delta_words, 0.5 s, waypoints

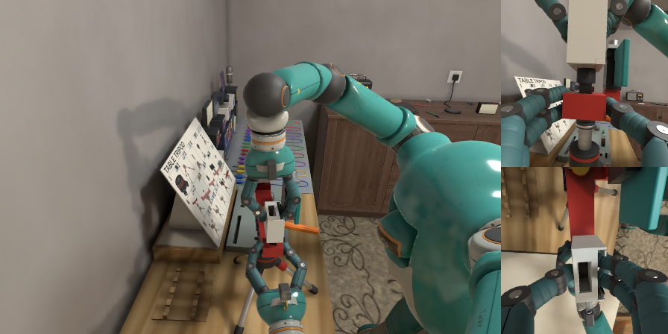R 46 385 531, 8 100 -1, 99 -8 7, 17, tips 0 -17 145, 12 17 146, -12 17 146. L 52 472 526, -11 -33 94, 99 0 11, 35, tips 0 27 145, 12 -26 146, -12 -25 146. Base. Camera 747, 1 47 88, 100 -1 0

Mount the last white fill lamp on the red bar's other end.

R down 7 away 1 tipaway 0 close 15t500533481i500472486m500471485 L left 1 away 1 tipaway 0 close 15t500465484i500527490m500529487 B500500500
